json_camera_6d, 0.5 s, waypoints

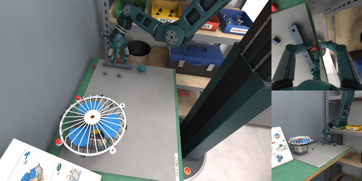R -96 -176 847, -8 63 77, 77 -45 45, 29, tips 0 -23 153, 20 11 152, -20 11 153. Base. Camera 578, 8 -63 -77
{"arm": {"position": [-0.096, -0.176, 0.847], "rotation": [-0.633, -0.632, 0.448, 0.770, -0.452, 0.450], "gripper": 0.029, "thumb": [0.000, -0.023, 0.153], "index": [0.020, 0.011, 0.152], "middle": [-0.020, 0.011, 0.153]}, "base": [0.000, 0.000, 0.000]}

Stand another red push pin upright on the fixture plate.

{"arm": {"position": [-0.096, -0.172, 0.852], "rotation": [-0.632, -0.633, 0.447, 0.770, -0.452, 0.450], "gripper": 0.021, "thumb": [0.000, -0.017, 0.153], "index": [0.015, 0.008, 0.152], "middle": [-0.015, 0.008, 0.152]}, "base": [0.000, 0.000, 0.000]}
